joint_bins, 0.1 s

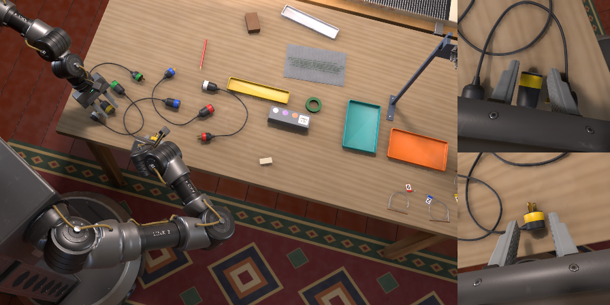R joints 55 35 -76 125 -64 -50 -45, 458 -95 43, 45 39 -80, 40 -89 -21, 39. L joints 77 40 -107 117 -35 -13 -121, 442 98 36, 10 -57 -81, -99 4 -15, 38. Torso joints 713. Base. Camera 134 -609 1571, 28 19 -94, 66 -75 5

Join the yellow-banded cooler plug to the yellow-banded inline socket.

125 128 129 125 134 127 121 90 127 131 128 127 129 130 125 88 128 128 128 128
